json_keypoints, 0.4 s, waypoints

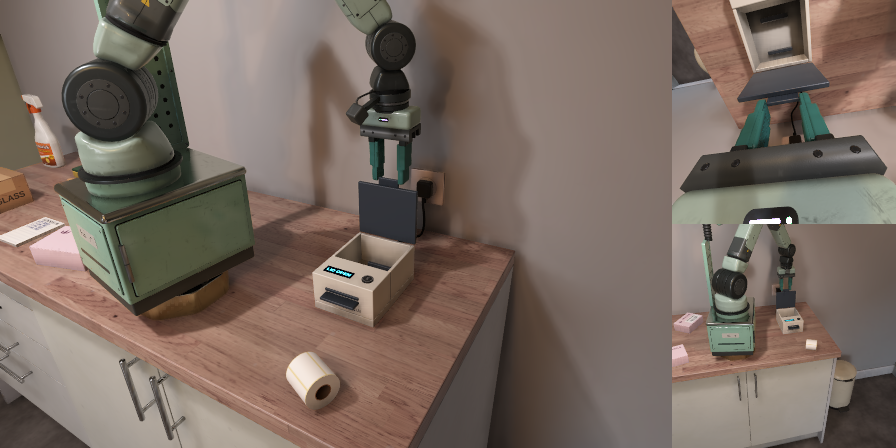R 275 319 205, 0 2 -100, -98 -19 0, 40. Camera 760 -316 513, -63 63 -46, 72 69 -5
{"arm": {"points": [275.4, 316.1, 324.7, 304.6, 324.3, 204.7, 245.3, 312.9, 204.7]}}

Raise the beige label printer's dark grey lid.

{"arm": {"points": [269.9, 342.8, 321.1, 298.0, 344.0, 201.1, 243.1, 333.1, 201.2]}}
